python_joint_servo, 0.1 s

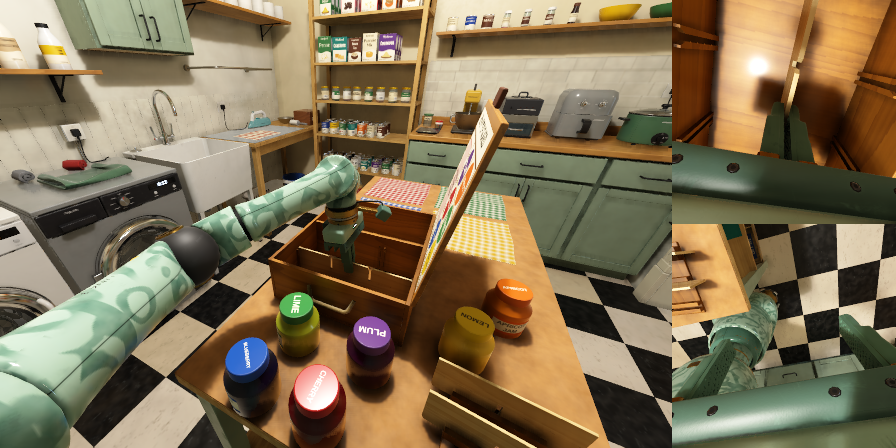R joints 18 127 12 125 164 -103 67, 349 -342 236, -5 0 -100, 0 -100 0, 110. L joints 89 29 -62 69 121 -124 -11, 627 204 72, 0 -15 -99, -100 1 0, 3. Torso joints 230. Base. Head 25 30. Camera 196 38 449, 79 37 -50, 42 -91 0
right.servo_j([0.320, 2.212, 0.218, 2.182, 2.861, -1.797, 1.166])
right.gripper.move(0.110)
left.servo_j([1.559, 0.513, -1.091, 1.213, 2.118, -2.163, -0.191])
left.gripper.move(0.003)
torso.move(0.230)
base.move(0.000, 0.000, 0.000)
head.move(0.435, 0.522)

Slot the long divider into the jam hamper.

left.servo_j([1.554, 0.514, -1.090, 1.217, 2.112, -2.158, -0.191])
left.gripper.move(0.000)
